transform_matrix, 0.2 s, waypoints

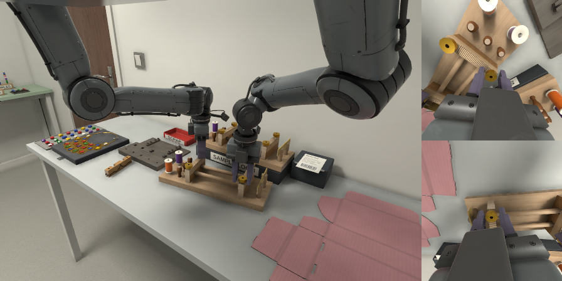R 391 -54 90, 0 0 -100, -30 95 0, 33. L 449 152 90, 0 0 -100, 75 66 0, 33. Base. Camera -168 -340 503, 73 53 -42, 59 -81 1
right matrix: -0.955 -0.298 -0.002 0.391 -0.298 0.955 -0.003 -0.054 0.002 -0.002 -1.000 0.090; gripper: 0.033
left matrix: -0.659 0.752 -0.002 0.449 0.752 0.659 -0.002 0.152 -0.001 -0.003 -1.000 0.090; gripper: 0.033
base: 0.000 0.000 0.000

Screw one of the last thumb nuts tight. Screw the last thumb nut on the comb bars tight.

right matrix: -0.728 -0.685 0.000 0.391 -0.685 0.728 -0.003 -0.053 0.002 -0.002 -1.000 0.091
left matrix: -0.922 0.387 0.000 0.449 0.387 0.922 0.001 0.152 0.001 0.001 -1.000 0.090
base: 0.000 -0.001 0.000
